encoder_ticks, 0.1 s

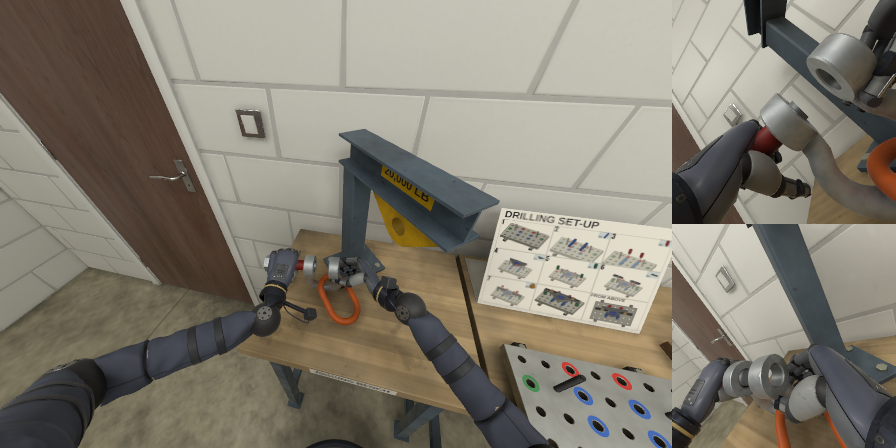R joints 16 18 -36 99 52 -24 42, 537 52 120, 6 93 -36, 99 -1 15, 18, tips 15 30 124, 19 63 124, 3 63 125, -13 63 122, -27 63 109. L joints 28 44 -65 107 124 56 -85, 594 181 116, 82 6 -56, -57 13 -81, 16, tips 26 -7 127, 20 -39 66, 5 -37 67, -10 -31 67, -20 -30 67. Torso joints 744. Base. Camera 139 11 645, 76 7 -65, 10 -100 0
2228,2257,1635,3172,2636,1775,2531,18,15,30,124,19,63,124,3,63,125,-13,63,122,-27,63,109,2362,2552,1312,3267,3463,2681,1078,16,26,-7,127,20,-39,66,5,-37,67,-10,-31,67,-20,-30,67,744,0,0,2048

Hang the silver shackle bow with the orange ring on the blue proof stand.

2307,2397,1570,3186,2911,1765,2423,3,19,67,107,20,47,118,4,53,121,-12,56,119,-27,62,109,2331,2474,1308,3322,3470,2836,974,14,27,-10,127,20,-41,59,5,-39,58,-10,-33,61,-19,-31,61,745,0,0,2048
